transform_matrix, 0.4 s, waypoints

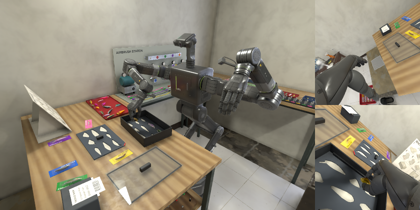R 486 -39 90, 0 0 -100, 100 1 0, 9, tips 15 31 124, 15 65 125, 7 45 65, -10 42 58, -21 41 52. L 351 493 329, 0 0 -100, -98 -17 0, 96, tips 15 12 123, 21 -106 124, 4 -106 125, -13 -107 122, -28 -104 102. Base. Camera 989 811 625, -58 -71 -41, -78 63 0
right matrix: -0.009 1.000 -0.001 0.486 1.000 0.009 -0.004 -0.039 -0.004 -0.001 -1.000 0.090; gripper: 0.009; thumb: 0.015 0.031 0.124; index: 0.015 0.065 0.125; middle: 0.007 0.045 0.065; ring: -0.010 0.042 0.058; little: -0.021 0.041 0.052
left matrix: 0.174 -0.985 0.001 0.351 -0.985 -0.174 -0.003 0.493 0.003 -0.001 -1.000 0.329; gripper: 0.096; thumb: 0.015 0.012 0.123; index: 0.021 -0.106 0.124; middle: 0.004 -0.106 0.125; ring: -0.013 -0.107 0.122; little: -0.028 -0.104 0.102
base: 0.000 0.000 0.000

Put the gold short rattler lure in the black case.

right matrix: 0.062 0.998 0.002 0.489 0.998 -0.062 -0.003 -0.026 -0.002 0.002 -1.000 0.088; gripper: 0.000; thumb: 0.015 0.034 0.123; index: 0.016 0.061 0.124; ring: -0.010 0.042 0.059
left matrix: 0.166 -0.986 0.004 0.351 -0.986 -0.166 -0.006 0.491 0.006 -0.003 -1.000 0.330
